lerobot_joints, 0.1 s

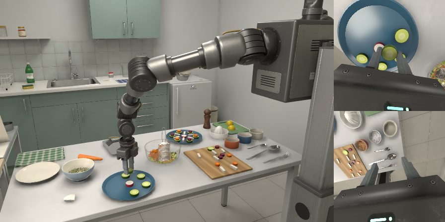R joints 111 35 -117 111 -71 11 -14, 500 -259 372, 0 0 -100, -3 -100 0, 60. L joints 63 66 -114 69 -40 6 -36, 381 626 67, 0 -1 -100, 71 -70 1, 37. Torso joints 895. Base. Camera -655 866 665, 88 -37 -29, -39 -92 -1
{"right_j1.pos": 111.3, "right_j2.pos": 34.6, "right_j3.pos": -116.8, "right_j4.pos": 110.5, "right_j5.pos": -70.6, "right_j6.pos": 11.4, "right_j7.pos": -14.5, "right_grip.pos": 55, "left_j1.pos": 63.0, "left_j2.pos": 65.8, "left_j3.pos": -114.2, "left_j4.pos": 68.7, "left_j5.pos": -40.3, "left_j6.pos": 6.0, "left_j7.pos": -36.4, "left_grip.pos": 34, "t1.pos": 894.5, "forward.pos": 0.0, "left.pos": 0.0, "turn_left.pos": 0.0}

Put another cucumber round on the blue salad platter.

{"right_j1.pos": 111.3, "right_j2.pos": 34.6, "right_j3.pos": -116.8, "right_j4.pos": 110.5, "right_j5.pos": -70.6, "right_j6.pos": 11.4, "right_j7.pos": -14.5, "right_grip.pos": 55, "left_j1.pos": 60.1, "left_j2.pos": 62.6, "left_j3.pos": -114.5, "left_j4.pos": 54.2, "left_j5.pos": -38.8, "left_j6.pos": 15.1, "left_j7.pos": -40.1, "left_grip.pos": 31, "t1.pos": 894.5, "forward.pos": 0.0, "left.pos": 0.0, "turn_left.pos": 0.0}
